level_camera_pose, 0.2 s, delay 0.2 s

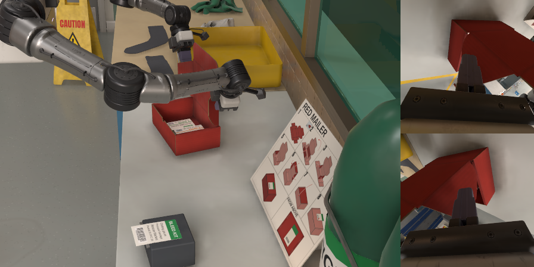R 72 845 1639, -19 82 54, 17 57 -80, 0. L -44 846 1974, 19 82 -54, 36 -57 -74, 0. Camera 1827, 0 50 87, 100 -1 0
R518711660481582554517557420000 L489711743519582446536443426000

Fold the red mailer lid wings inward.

R519711663482582554514556418000 L492711741519582446540443428000
